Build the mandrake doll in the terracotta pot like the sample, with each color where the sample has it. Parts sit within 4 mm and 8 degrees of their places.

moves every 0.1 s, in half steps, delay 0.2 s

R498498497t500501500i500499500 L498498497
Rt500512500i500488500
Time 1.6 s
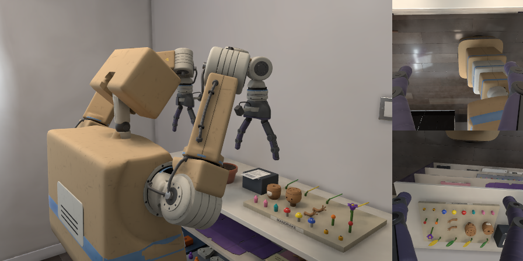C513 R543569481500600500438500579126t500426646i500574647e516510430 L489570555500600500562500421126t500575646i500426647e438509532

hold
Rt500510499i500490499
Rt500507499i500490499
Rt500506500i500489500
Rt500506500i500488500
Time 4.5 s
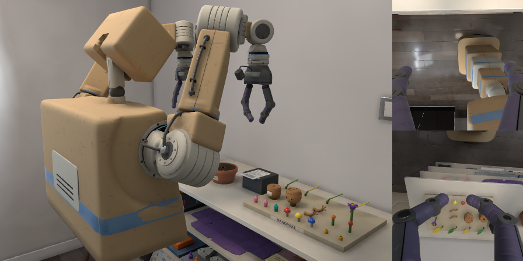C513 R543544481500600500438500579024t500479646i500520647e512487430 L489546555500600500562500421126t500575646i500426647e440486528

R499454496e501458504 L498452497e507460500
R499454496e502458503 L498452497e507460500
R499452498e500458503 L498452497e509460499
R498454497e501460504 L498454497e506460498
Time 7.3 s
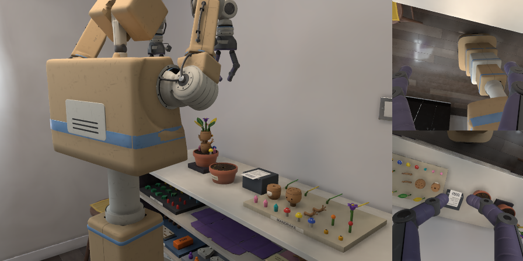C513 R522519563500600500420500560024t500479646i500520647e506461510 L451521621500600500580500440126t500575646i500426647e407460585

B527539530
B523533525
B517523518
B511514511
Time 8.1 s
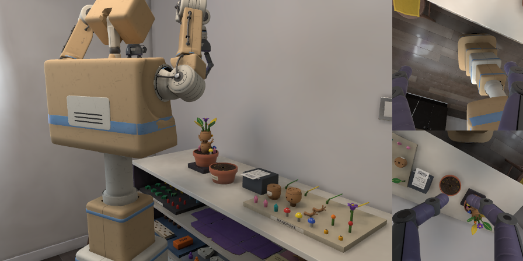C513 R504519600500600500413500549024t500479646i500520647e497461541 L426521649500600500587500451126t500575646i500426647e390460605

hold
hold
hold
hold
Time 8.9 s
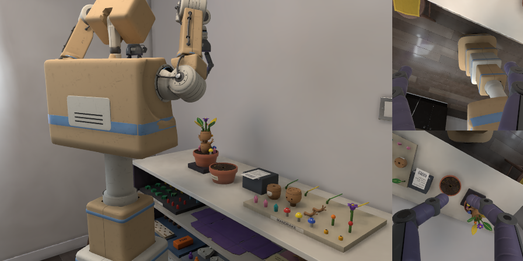C513 R504519600500600500413500549024t500479646i500520647e496461541 L426521649500600500587500450126t500575646i500426647e390460605

R519528479501496502500
R538554463501486504500e600500471
R555574449502474506500
R563586441506458508500
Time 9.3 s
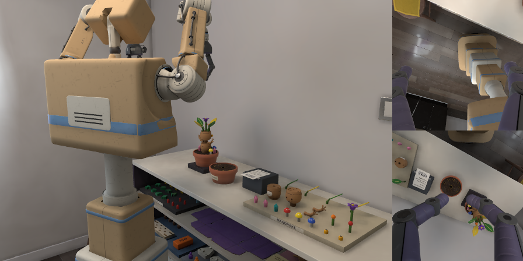C513 R507524598500600500412500547024t500479646i500520647e508461538 L426521649500600500587500450126t500575646i500426647e390460605

R565592437510448510500
R565596437511442512500
R564594438511442512500e611568446
R564594438513442511500e601580446
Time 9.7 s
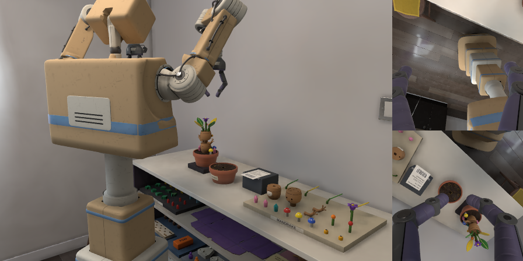C513 R519540588494600503403493523024t500479646i500520647e530465528 L426521649500600500587500450126t500575646i500426647e390460605

R567594438514442510500e590588444
R567594438516442508500e576592441
R565594439517442507500e563594441
R565596437519442506500e549592438
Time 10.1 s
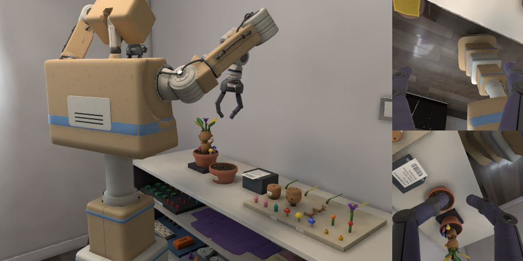C513 R533561575483598507403485480024t500479646i500520647e552481515 L426521649500600500587500451126t500575646i500426647e390460605

R563594441521442505500e536588443
R560594443521444505500e526586450
R560600446522442504500e518584460
R550608453524444503500e512576475
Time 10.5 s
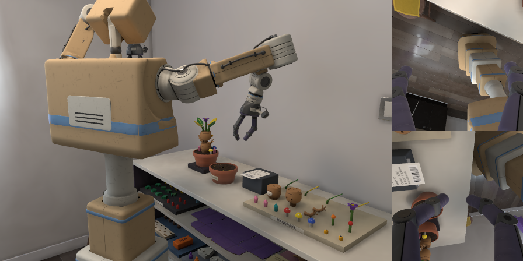C513 R548584562472595512424486437024t500479646i500520647e564505499 L426521648500600500587500450126t500575646i500426647e390460605

R536614465524450503500e509566491
R523618477520460501500e504560512
R514612488514474500500e503558525
R504600495e500546532
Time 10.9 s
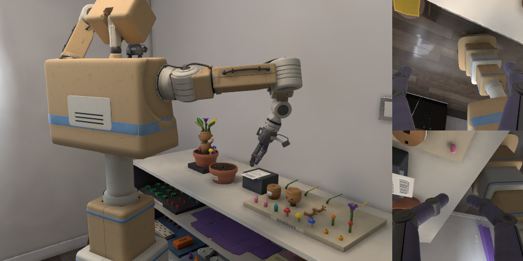C513 R557605553464592514450494413024t500479646i500520647e566517495 L426521649500600500587500450126t500575646i500426647e390461605

R497582500503496498500e496538530
R495554503
R497532502
R497512502502500499500
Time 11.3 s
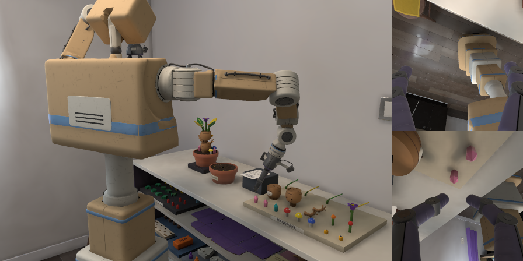C513 R559628551462591515461499408024t500479646i500520647e566528502 L426521649500600500587500450126t500575646i500426647e390461605

hold
hold
hold
hold
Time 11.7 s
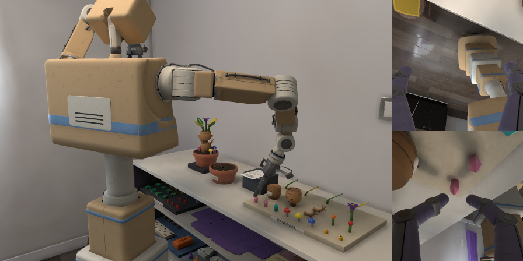C513 R559631552462591516461500408024t500479646i500520647e566529502 L426521649500600500587500450126t500575646i500426647e390461605

hold
R496494501
R494494502
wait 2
R497496500
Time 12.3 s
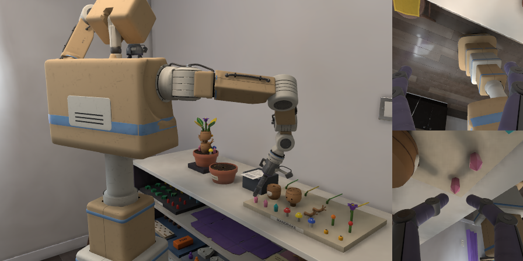C513 R559631552462591516461500408024t500479646i500520647e566529502 L426521649500600500587500450126t500575646i500426647e390461605

hold
R497498500
R498504501
R500512503
R498520504
R498522504
R498518501
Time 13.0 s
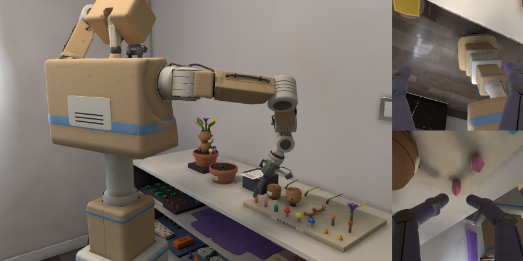C513 R559632552462591516461500408024t500479646i500520647e566530504 L426521649500600500587500450126t500575646i500426647e390461605

R497510500
hold
hold
R499498498t500502500i500497500
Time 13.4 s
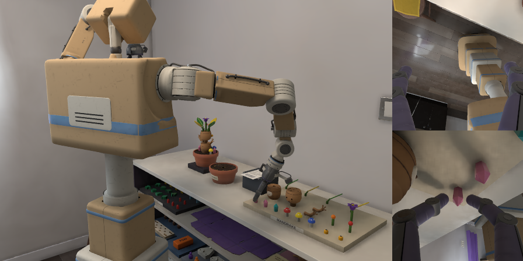C513 R559637553462591516462500408024t500479646i500520647e565533506 L426521649500600500587500450126t500575646i500426647e390461605

R499500498t500504500i500495500
Rt500504500i500494500
Rt500504500i500494500
Rt500504500i500494500
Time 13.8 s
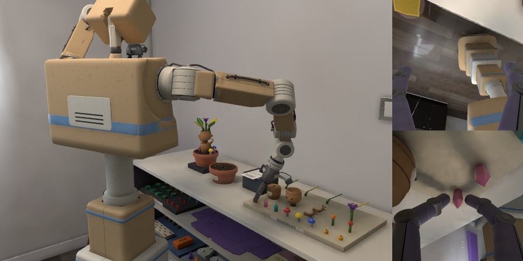C513 R559637553462591516461500408018t500482646i500517647e565533506 L426521649500600500587500450126t500575646i500426647e390461605

Rt500504500i500494499
Rt500501499i500496498
R497496500t500506497i500489495
R497492500t500511495i500483492
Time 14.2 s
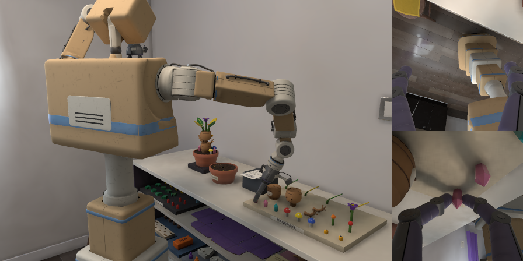C513 R559637553462591516461500408011t500485646i500513647e565533506 L426521649500600500587500450126t500575646i500426647e390461605

R497484500t500513495i500482492
R497470500i500482492
R498456501
R494438509
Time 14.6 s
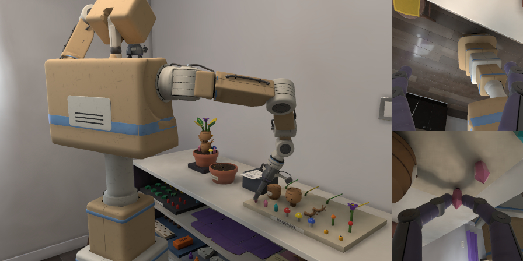C513 R559634553462591516461500408009t500486645i500511646e565531505 L426521649500600500587500450126t500575646i500426647e390461605

R489422522500502500500
R478424552500506500500
R469440581500510500500
R462454605498512501500
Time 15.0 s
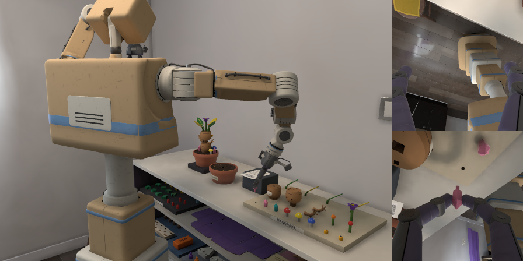C513 R558622556463591517460501408009t500486645i500511646e566526502 L426521648500600500587500450126t500575646i500426647e390461605

R459466615498512501500
R455470623500514500500
R455472620502514499500
R457472616502514499500
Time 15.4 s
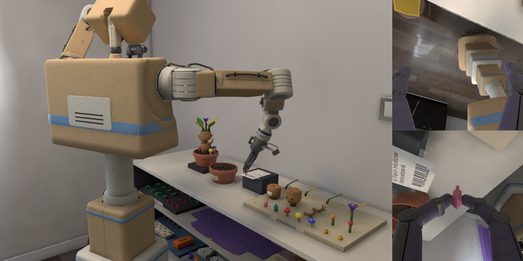C513 R551614579464591519452500412009t500486645i500511646e565524515 L426521649500600500587500450126t500575646i500426647e390461606

R457472616502514499500
R460484607502512499500
R465498593502508499500
R477524561
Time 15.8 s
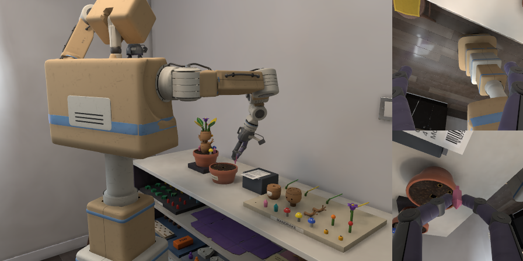C513 R543609604466591522444500417009t500486645i500511646e558523534 L426521649500600500587500450126t500575646i500426647e390460605

R488540531502502499500
R496540508
R499528498
R499514496
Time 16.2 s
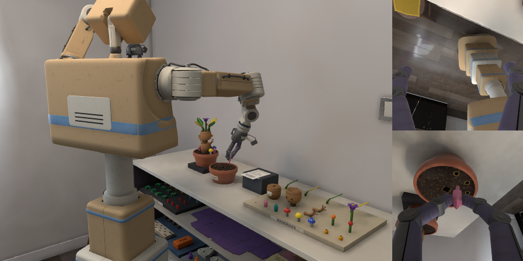C513 R539615616467591523442500419009t500486645i500511646e548527548 L426521649500600500587500450126t500575646i500426647e390460605

hold
hold
hold
hold
hold
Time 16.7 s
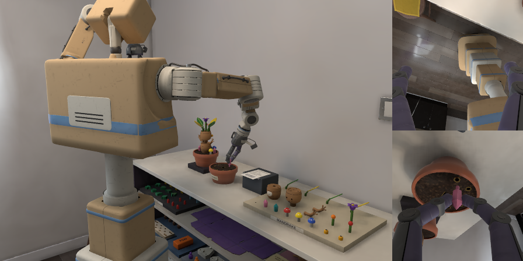C513 R539618616467591524442500419009t500486645i500511646e547530549 L426521649500600500587500450126t500575646i500426647e390460605

R498498494
hold
hold
hold
R497500500
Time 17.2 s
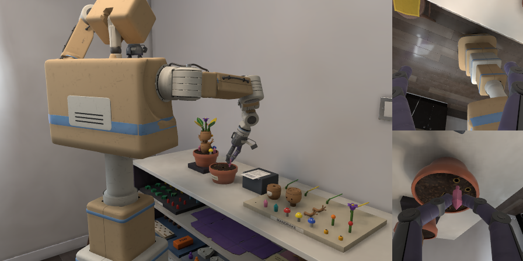C513 R539618615467591524442501419009t500486645i500511646e548530548 L426521649500600500587500450126t500575646i500426647e390460605

R496506501
R494510502
R493508500500500497500
R494504499
hold
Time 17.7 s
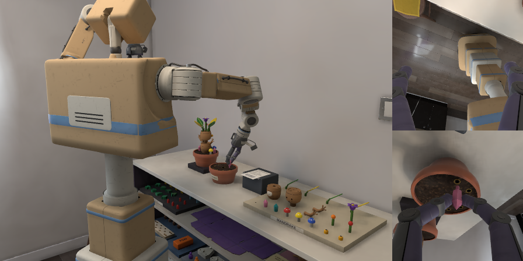C513 R539619616467591524442500419009t500486645i500511646e547531549 L426521649500600500587500450126t500575646i500426647e390460605

hold
hold
R498500497
R499504498
R499506498
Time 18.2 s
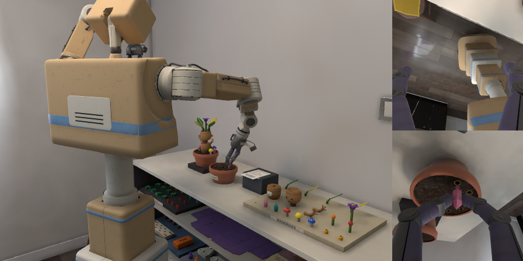C513 R538620616468592524442501419009t500486645i500511646e547532549 L426521649500600500587500450126t500575646i500426647e390460605

R496504498
R496502498
R498502497
hold
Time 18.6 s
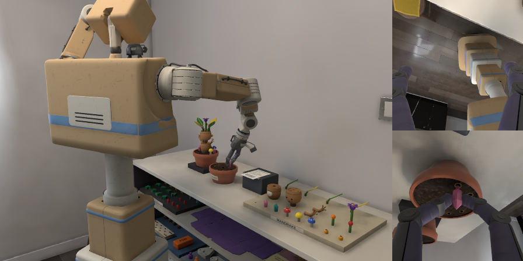C513 R538622616468592524442501419009t500486645i500511646e546533550 L426521649500600500587500450126t500575646i500426647e390460605

R497500495
R498502497
R498504497
R496506498
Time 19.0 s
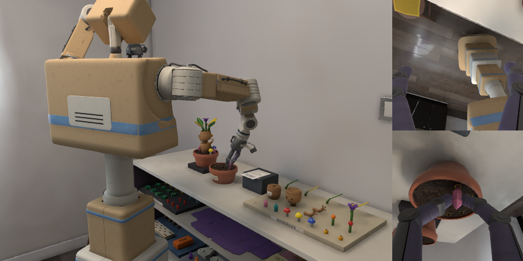C513 R538623616469592524442501419009t500486645i500511646e546533550 L426521649500600500587500450126t500575646i500426647e390460605

R496508498
R498506497
hold
hold
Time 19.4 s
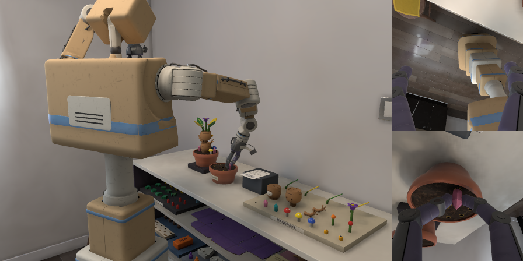C513 R538625616468592524442501419009t500486645i500511646e545535551 L426521649500600500587500450126t500575646i500426647e390460605

Rt500511495i500484493
Rt500505498i500493497
Rt500499500i500501500
Rt500497500i500502500
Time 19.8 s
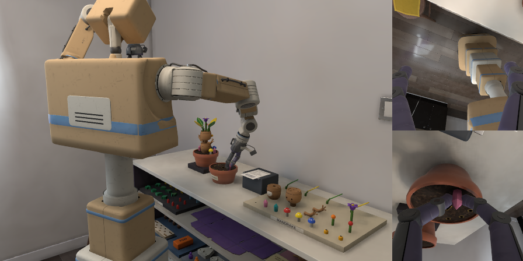C513 R539625616468592524442501419009t500486645i500512646e545535551 L426521649500600500587500450126t500575646i500426647e390460605

Rt500495500i500504500
R498492497t500494500i500507500
R497476495t500497500
R497456495i500504500
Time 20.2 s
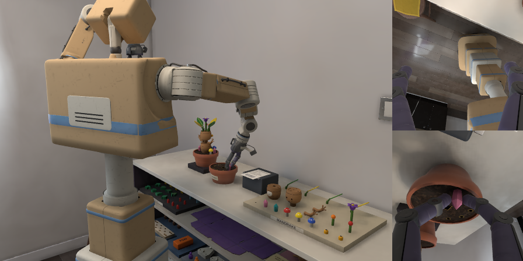C513 R539625616468592524442501419019t500481645i500516646e545535551 L426521649500600500587500450126t500575646i500426647e390460605

R501440487
R506436471500498500500e530454474
R521452433500494500500t500500501
R538478397498492501500
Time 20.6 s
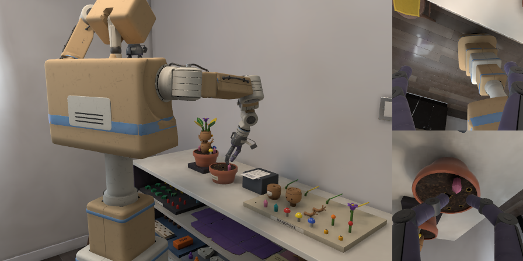C513 R539615614469592524442502419024t500480645i500520647e550527546 L426521649500600500587500450126t500575646i500426647e390460605

R545500377498490501500
R549510368498486501500
R549514368498486501500
R548514371498486501500
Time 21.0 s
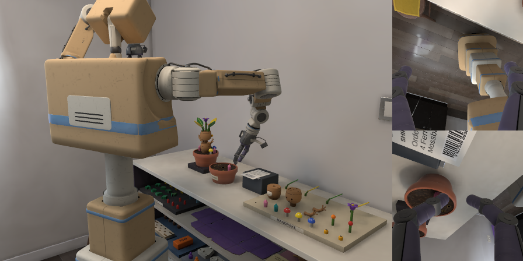C513 R547613594468592522447502415024t500480646i500520647e559524531 L426521649500600500587500450126t500575646i500426647e389460606

R546514372498486501500
R545514373500486503500
R543520377500488503500
R541528385498490501500
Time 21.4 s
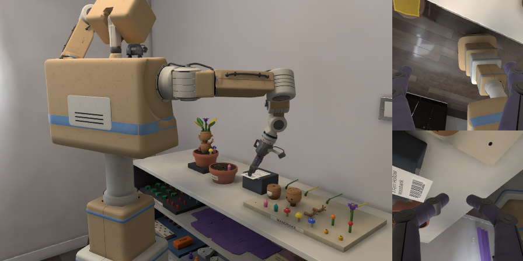C513 R559617563464592518457501410024t500480646i500520647e566524505 L426521649500600500587500450126t500575646i500426647e390460606

R530542415498492501500
R519550447
R507546475499498498500
R500530493
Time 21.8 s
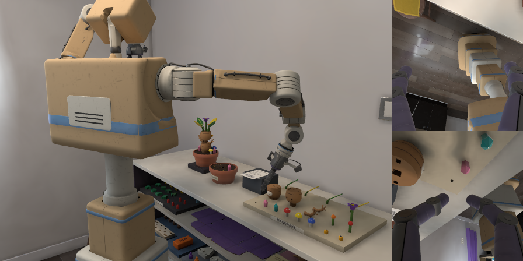C513 R566626545462591516462500408024t500480646i500520647e566527497 L426521648500600500587500450126t500575646i500426647e390460606

R496514498
hold
hold
hold
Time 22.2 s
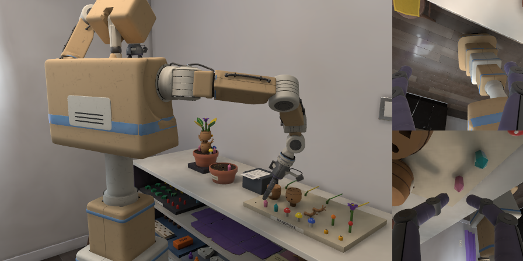C513 R567630543462591516462500408024t500480646i500520647e566529498 L426521649500600500587500450126t500575646i500426647e390460606

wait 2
R497496502
hold
R497496502
hold
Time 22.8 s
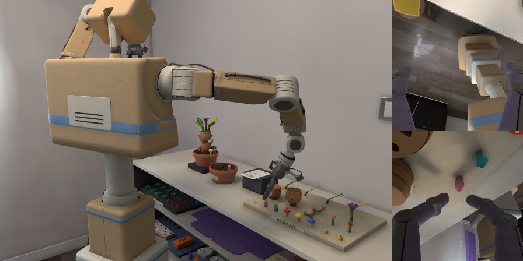C513 R567630544463591516462500408024t500480646i500520647e566529498 L426521649500600500587500450126t500575646i500426647e390460606

hold
hold
R498504497
R498512494
R498520494
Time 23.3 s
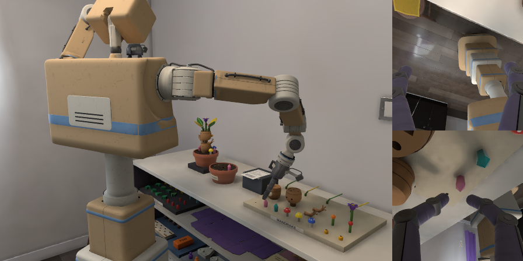C513 R567630544463591516462500408024t500480646i500520647e566529499 L426521649500600500587500450126t500575646i500426647e390460606

R500524493
R499520496
R499512498
R497504500
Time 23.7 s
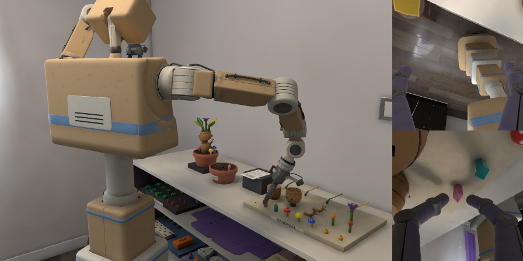C513 R567636543462591516462500408024t500480646i500520647e565532500 L426521649500600500587500450126t500575646i500426647e390460606

R497498500500502500500
hold
hold
R496498498t500506500i500495500
